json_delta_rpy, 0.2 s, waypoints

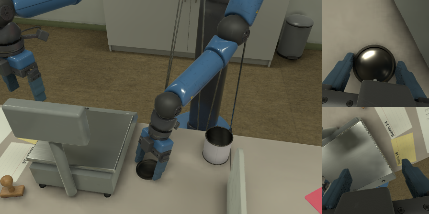R 727 -222 273, 0 0 -100, 0 -100 0, 94. L 611 80 16, 32 -12 -94, -34 -94 0, 79. Camera 1082 389 741, -66 -37 -65, -49 87 1

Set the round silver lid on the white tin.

{"right": {"position": {"x": 0.6, "y": 0.1, "z": -0.3}}, "left": {"position": {"x": 0.4, "y": -0.1, "z": -1.4}, "grip": 0.73}}
